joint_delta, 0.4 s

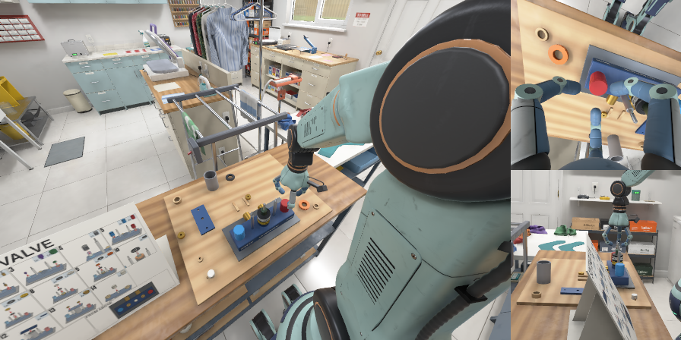R joints 27 -3 127 6 48 -109, 288 -143 135, 0 1 -100, 21 98 1, 46, tips 0 -32 134, 27 16 134, -27 15 134. Torso joints 243. Base. Camera 43 165 634, 60 -39 -69, -55 -84 0

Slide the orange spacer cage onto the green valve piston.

R601598481522425223505t500498500i502502501m497502501 B500500500
